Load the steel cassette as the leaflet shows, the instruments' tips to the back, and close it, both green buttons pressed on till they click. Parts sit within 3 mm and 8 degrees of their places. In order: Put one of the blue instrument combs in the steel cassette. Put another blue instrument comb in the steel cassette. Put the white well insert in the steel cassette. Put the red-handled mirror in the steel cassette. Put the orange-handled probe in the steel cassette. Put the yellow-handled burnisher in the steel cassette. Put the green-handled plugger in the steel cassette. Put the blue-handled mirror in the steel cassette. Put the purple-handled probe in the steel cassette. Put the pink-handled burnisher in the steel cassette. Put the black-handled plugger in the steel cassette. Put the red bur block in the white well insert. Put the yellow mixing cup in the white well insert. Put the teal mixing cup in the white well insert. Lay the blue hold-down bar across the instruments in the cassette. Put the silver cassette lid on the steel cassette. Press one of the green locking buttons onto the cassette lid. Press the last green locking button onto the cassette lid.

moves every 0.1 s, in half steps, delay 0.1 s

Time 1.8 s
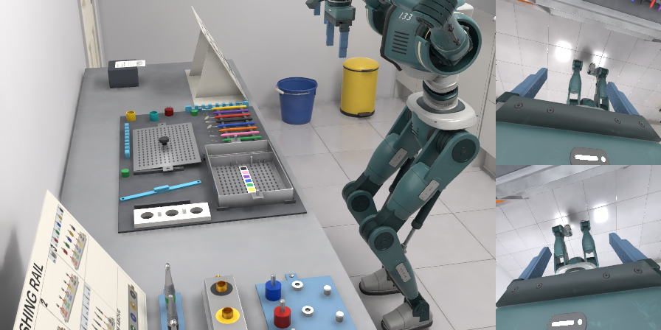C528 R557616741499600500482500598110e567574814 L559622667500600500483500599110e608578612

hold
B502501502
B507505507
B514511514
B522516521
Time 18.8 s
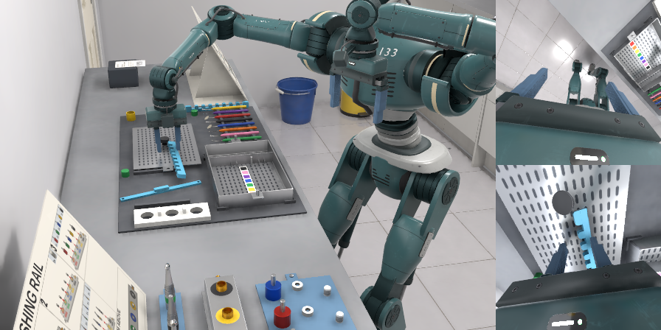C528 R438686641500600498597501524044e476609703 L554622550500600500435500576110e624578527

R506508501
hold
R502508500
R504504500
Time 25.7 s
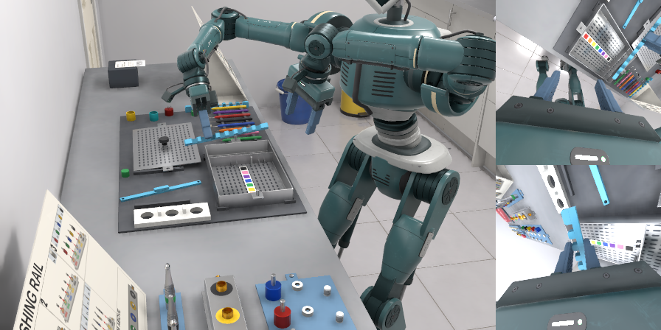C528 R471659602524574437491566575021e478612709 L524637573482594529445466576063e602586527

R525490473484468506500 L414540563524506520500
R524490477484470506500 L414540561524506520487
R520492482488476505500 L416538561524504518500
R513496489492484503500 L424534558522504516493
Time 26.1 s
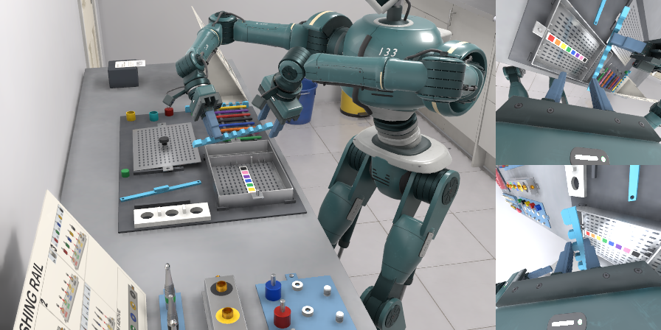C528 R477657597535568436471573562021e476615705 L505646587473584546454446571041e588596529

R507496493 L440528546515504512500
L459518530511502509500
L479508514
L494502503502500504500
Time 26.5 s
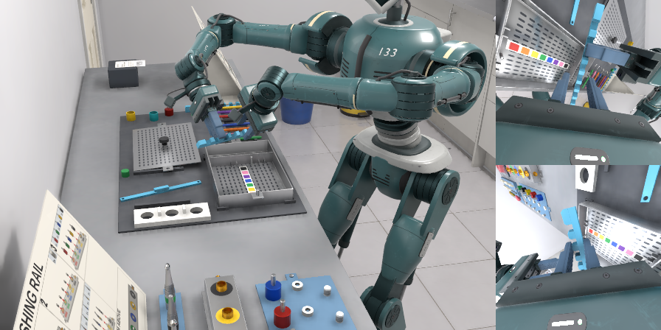C528 R479656595539566436466575557021e476615703 L492652597467575557461434564034e577606533

L500500500500500502500
hold
L498502502500500500496
L495508507
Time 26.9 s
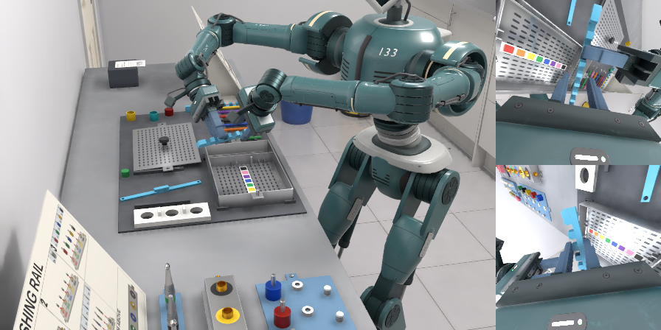C528 R479656595539566436466575557021e476615703 L491652598466574558462433564034e577607533

L491516515500500500492e485498512
L490522519498500498500
L488524521
L490518517
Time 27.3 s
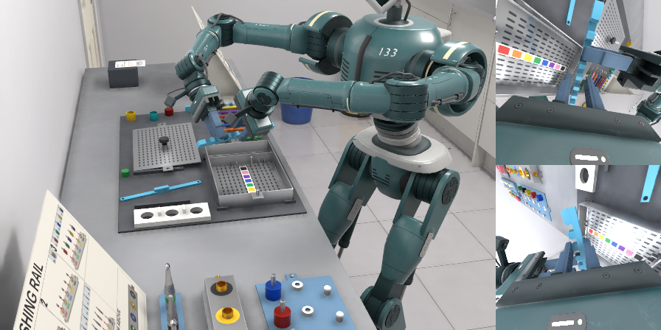C528 R479656595538566436466575557021e476615703 L490655601467575557461434564025e575607535

L495512511
R500500500 L498506504
hold
hold
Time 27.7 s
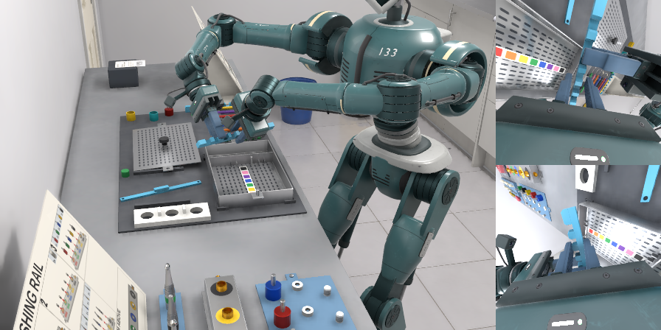C528 R479656595538566436466575557021e476615703 L488658603467575557461434564025e572608537

L500500500500502500481
hold
L500500500500500500500
hold
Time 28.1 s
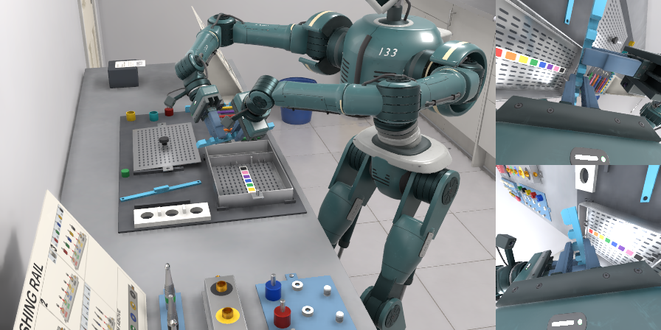C528 R479656595538566436466575557021e476615703 L488658603467575557462434564012e572609537

R500500500
hold
hold
R500500500500500500512
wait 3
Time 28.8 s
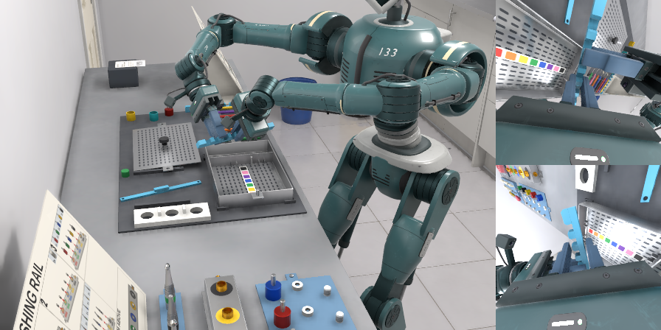C528 R479656595539566436466575557033e476615703 L488658603467575557462434564011e572609537

hold
hold
R495492509
R486476522
R483466546502500504500
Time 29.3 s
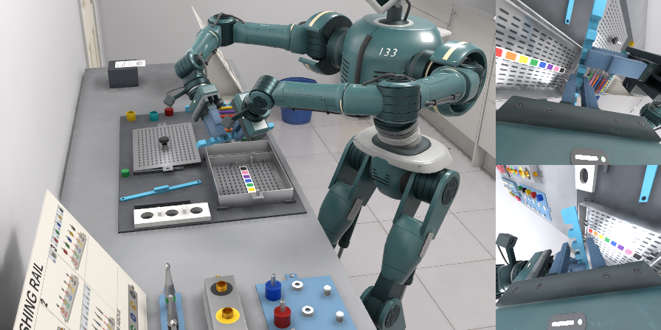C528 R478655596539566436466575557033e476615704 L488658603467575557462434564011e572609537

R488464574511502507500
R498472597519504510500
R513488609528506513500
R522502614534506515500 L500502500500496498500
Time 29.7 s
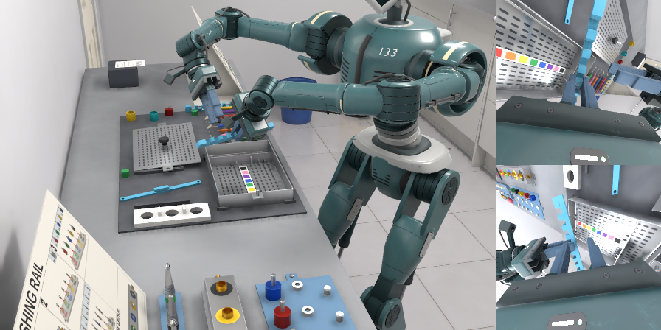C528 R476649614533575442463567565033e480613715 L488658603467575557462434564011e572609537

R524506614536506516500 L500506498497490494500
R524504614534506517500 L500508498495482488500
R524502618534506517500 L500510498492474485500
R524504616536506516500 L500514498490470483500
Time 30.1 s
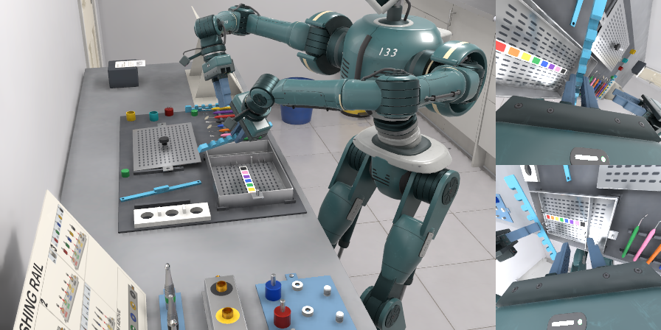C528 R481649639519590461460543581033e490614730 L488660603466578552451438561011e572606538

R524504616536506516500 L500514496490468481500
R524502616536504516500 L500514496492468481500
R524500614534504517500 L500514496492468481500
R520500596529504513500e541528530 L502514496490468481500
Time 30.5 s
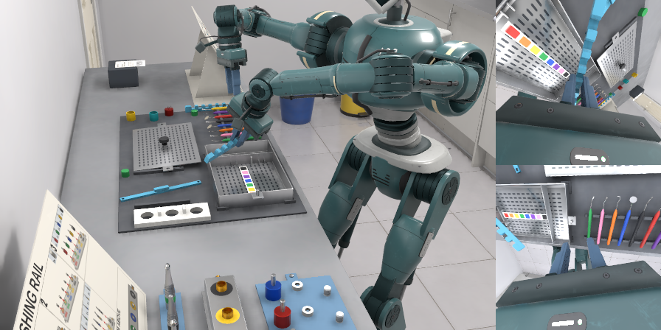C528 R486650664506599485460516590033e500619740 L488663602467586538429451551011e569598543

R516500573523504510500e528526519 L502514498490468481500e482464540
R509500543515502505500 L502514498492468481500
R504500518 L502514498492468481500
R500502504504500500500 L502514498490468481500
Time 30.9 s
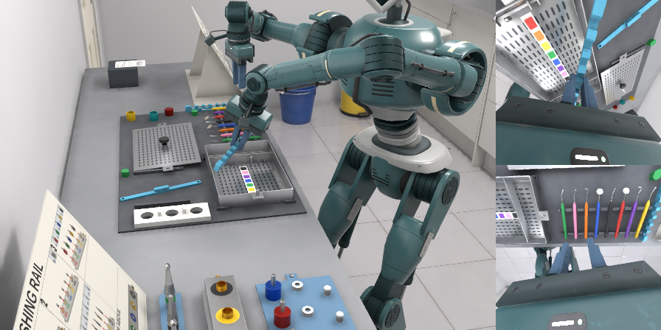C528 R489650677499600498462501592033e507624746 L489666602473593525413465535011e565591551

L502514498490468481500
R500500500500500500500 L504512498492468481500
L504514498492468481500
L504512498490468481500
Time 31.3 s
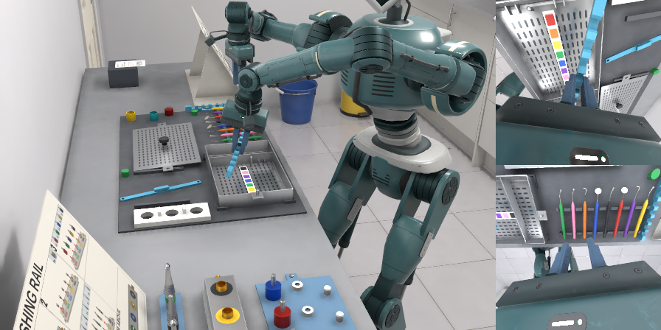C528 R489650678499600499462500592033e507623746 L489669601483598513403481514011e561589559

L504512498490468481500
L504516498490468481500e479520530
L504528500492470483500e476536523
L504538500495476486500e479544512
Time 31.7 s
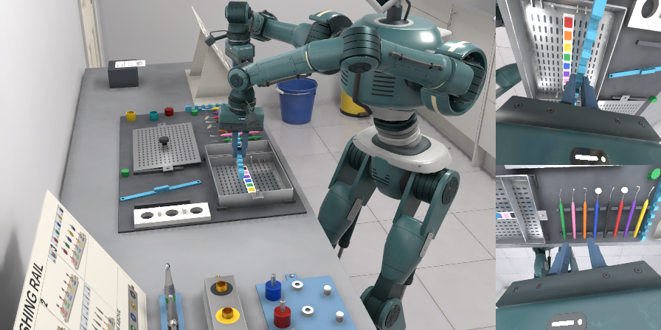C528 R489650678499600499462500592033e507623746 L490673601495600503401496490011e556591567

L502542500497486492500e486542501
L500534500e491534495
L500516500e496516496
L500502500498500500500e500506498
